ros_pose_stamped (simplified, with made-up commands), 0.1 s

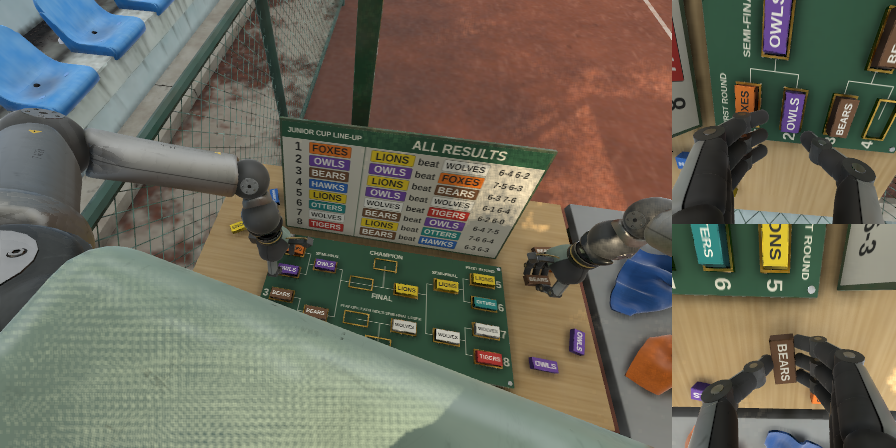R 536 -395 61, 0 1 -100, 96 27 0, 20, tips 0 -19 144, 23 18 147, 0 18 146, -23 19 147. L 351 268 69, 1 0 -100, -98 -22 -1, 37, tips 0 28 145, 23 -26 147, 0 -26 147, -23 -26 147. Base. Head 20 60. Camera 118 21 798, 46 17 -87, 34 -94 0
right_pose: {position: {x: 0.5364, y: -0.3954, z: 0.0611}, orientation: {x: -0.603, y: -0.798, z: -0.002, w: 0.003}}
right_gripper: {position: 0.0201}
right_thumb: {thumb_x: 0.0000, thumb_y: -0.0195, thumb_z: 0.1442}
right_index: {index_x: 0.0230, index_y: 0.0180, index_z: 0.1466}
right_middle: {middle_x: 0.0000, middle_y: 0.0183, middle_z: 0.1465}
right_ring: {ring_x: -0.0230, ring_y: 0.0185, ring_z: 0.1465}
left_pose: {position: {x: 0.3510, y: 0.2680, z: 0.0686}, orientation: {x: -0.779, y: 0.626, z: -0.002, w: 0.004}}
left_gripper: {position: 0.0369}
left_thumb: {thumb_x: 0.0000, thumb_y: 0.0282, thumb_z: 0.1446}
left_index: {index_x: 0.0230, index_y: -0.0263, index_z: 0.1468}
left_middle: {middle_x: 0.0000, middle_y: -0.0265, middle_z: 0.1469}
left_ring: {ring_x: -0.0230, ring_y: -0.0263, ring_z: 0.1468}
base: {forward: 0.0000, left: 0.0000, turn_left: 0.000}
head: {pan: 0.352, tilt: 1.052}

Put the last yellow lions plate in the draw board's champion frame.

right_pose: {position: {x: 0.5194, y: -0.3463, z: 0.0732}, orientation: {x: -0.609, y: -0.793, z: -0.001, w: 0.004}}
right_gripper: {position: 0.0053}
right_thumb: {thumb_x: 0.0000, thumb_y: 0.0045, thumb_z: 0.1332}
right_index: {index_x: 0.0230, index_y: 0.0045, index_z: 0.1412}
right_middle: {middle_x: 0.0000, middle_y: 0.0054, middle_z: 0.1424}
right_ring: {ring_x: -0.0230, ring_y: 0.0055, ring_z: 0.1415}
left_pose: {position: {x: 0.3728, y: 0.3196, z: 0.0747}, orientation: {x: -0.826, y: 0.564, z: 0.001, w: 0.000}}
left_gripper: {position: 0.0364}
left_thumb: {thumb_x: 0.0000, thumb_y: 0.0277, thumb_z: 0.1446}
left_index: {index_x: 0.0230, index_y: -0.0268, index_z: 0.1467}
left_middle: {middle_x: 0.0000, middle_y: -0.0264, middle_z: 0.1469}
left_ring: {ring_x: -0.0230, ring_y: -0.0271, ring_z: 0.1468}
base: {forward: 0.0001, left: 0.0000, turn_left: 0.000}
head: {pan: 0.350, tilt: 1.050}
